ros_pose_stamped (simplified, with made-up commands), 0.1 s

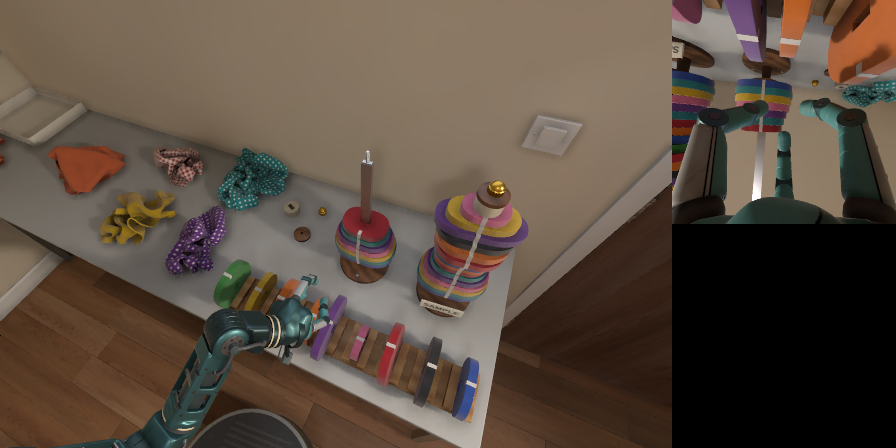R 504 -175 980, 82 -7 -57, 32 88 35, 43, tips 0 -30 152, 26 15 152, -25 15 152. Base. Camera 246 -358 1692, 53 22 -82, 30 -95 -6
pose: {position: {x: 0.5045, y: -0.1749, z: 0.9797}, orientation: {x: 0.229, y: 0.857, z: 0.083, w: 0.454}}
gripper: {position: 0.0429}
thumb: {thumb_x: 0.0000, thumb_y: -0.0299, thumb_z: 0.1525}
index: {index_x: 0.0259, index_y: 0.0150, index_z: 0.1523}
middle: {middle_x: -0.0255, middle_y: 0.0147, middle_z: 0.1521}
base: {forward: 0.0000, left: 0.0000, turn_left: 0.000}

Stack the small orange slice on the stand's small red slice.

pose: {position: {x: 0.4787, y: -0.1710, z: 0.9683}, orientation: {x: 0.181, y: 0.897, z: 0.067, w: 0.399}}
gripper: {position: 0.0433}
thumb: {thumb_x: 0.0000, thumb_y: -0.0299, thumb_z: 0.1521}
index: {index_x: 0.0261, index_y: 0.0153, index_z: 0.1523}
middle: {middle_x: -0.0258, middle_y: 0.0147, middle_z: 0.1522}
base: {forward: 0.0001, left: 0.0000, turn_left: 0.000}
